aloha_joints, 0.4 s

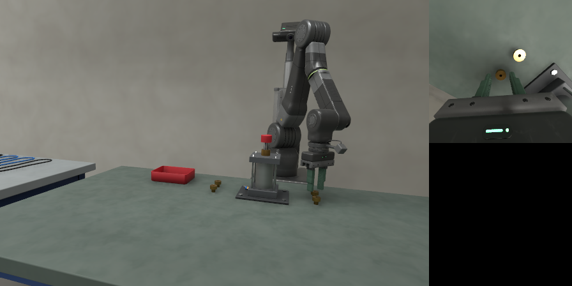R joints -32 28 115 0 37 -13, 377 124 39, 0 0 -100, 71 -70 0, 40. Torso joints 446. Base. Camera 1302 32 300, -95 -28 -14, -28 96 3
[-0.566, 0.482, 2.012, -0.003, 0.643, -0.227, 0.36, 0.446, 0.000, 0.000, 0.000]

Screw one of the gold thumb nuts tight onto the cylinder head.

[-0.566, 0.527, 2.024, -0.004, 0.588, -0.230, 0.00, 0.446, 0.000, 0.000, 0.000]
